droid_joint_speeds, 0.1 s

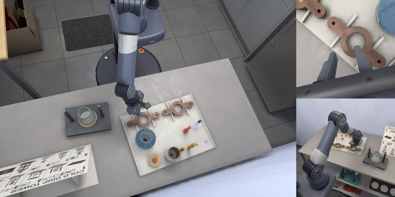R joints 19 52 82 31 47 80, 566 -87 85, 18 33 -93, 86 -51 -1, 37. Torso joints 545. Base. Camera 878 -243 1103, -33 19 -92, 28 95 9

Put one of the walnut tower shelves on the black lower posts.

[-0.07, 0.08, 0.01, 0.09, -0.08, -0.19, 0.66, 0.000, 0.000, 0.000, 0.00]
